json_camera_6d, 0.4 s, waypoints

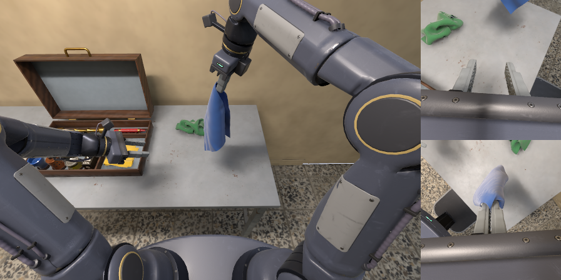R 32 -153 545, -21 49 85, 57 -64 51, 2. L -246 32 695, 70 10 71, 46 70 -55, 44. Base. Head 0 52. Camera 801, 0 -62 -79
{"right": {"position": [0.032, -0.153, 0.545], "rotation": [-0.795, -0.590, 0.142, 0.569, -0.645, 0.510], "gripper": 0.002}, "left": {"position": [-0.246, 0.032, 0.695], "rotation": [0.549, -0.706, -0.447, 0.456, 0.701, -0.548], "gripper": 0.044}, "base": [0.000, 0.000, 0.000], "head": [0.000, 0.901]}

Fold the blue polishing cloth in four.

{"right": {"position": [0.034, -0.154, 0.553], "rotation": [-0.642, -0.724, 0.252, 0.748, -0.519, 0.413], "gripper": 0.000}, "left": {"position": [-0.228, 0.032, 0.697], "rotation": [0.540, -0.716, -0.442, 0.476, 0.694, -0.541], "gripper": 0.044}, "base": [0.000, 0.000, 0.000], "head": [0.000, 0.907]}
